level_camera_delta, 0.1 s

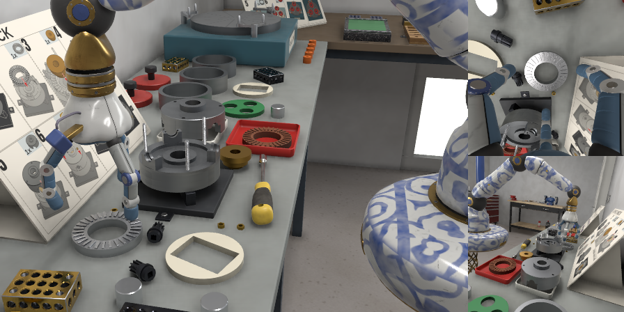R -179 354 629, -1 100 -1, -73 0 69, 108, tips 0 -62 147, 54 31 146, -55 31 146. Base. Camera 426, 0 42 91, 100 0 0

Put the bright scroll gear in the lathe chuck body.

R500510500501502500499t500499500i500500500m500500500 B500500500
